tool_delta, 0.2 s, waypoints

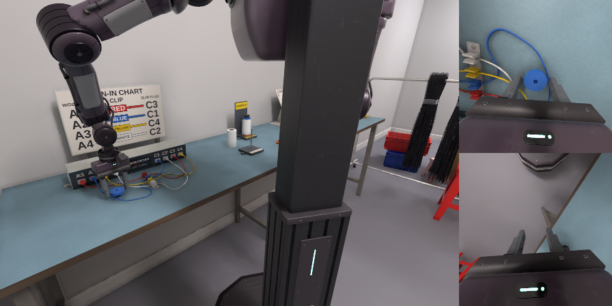R 425 333 1041, 0 100 0, -95 0 30, 44. L -413 423 714, 0 100 0, -66 0 -75, 59. Base. Camera 1230, 0 37 93, 100 1 0

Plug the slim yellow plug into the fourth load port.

R500500500 L502501478500500498500 B500500500
